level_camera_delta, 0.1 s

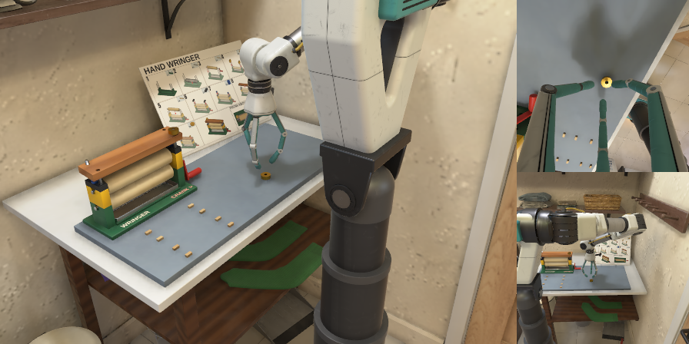R -9 630 1173, 0 100 0, 66 0 -75, 40, tips 0 -26 200, 23 13 199, -23 13 199. Base. Camera 706, -1 49 87, 100 3 0

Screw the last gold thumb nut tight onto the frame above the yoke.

R511520503501494500499t500500500i499500500m500500500 B500500500
